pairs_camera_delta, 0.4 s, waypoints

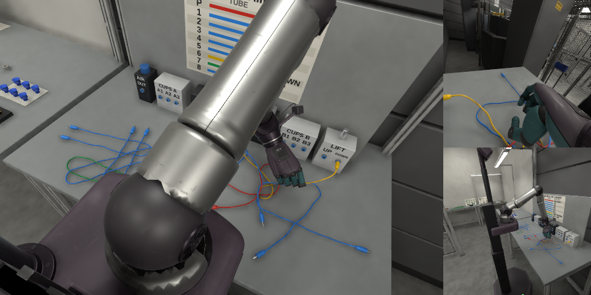R 220 95 764, 36 63 69, 28 63 -73, 13, tips 17 27 106, 17 67 108, 7 44 74, -10 40 66, -21 39 59. Base. Camera 1584, 7 -65 -76

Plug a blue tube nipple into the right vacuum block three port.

position x=+122 y=+116 z=-62 rotation rx=+5.5 ry=+18.5 rz=+22.7 grip=+1 thumb thumb_x=+0 thumb_y=+0 thumb_z=-1 index index_x=+0 index_y=+0 index_z=+0 middle middle_x=+0 middle_y=+0 middle_z=+0 ring ring_x=+0 ring_y=+0 ring_z=+0 little little_x=+0 little_y=+0 little_z=+0
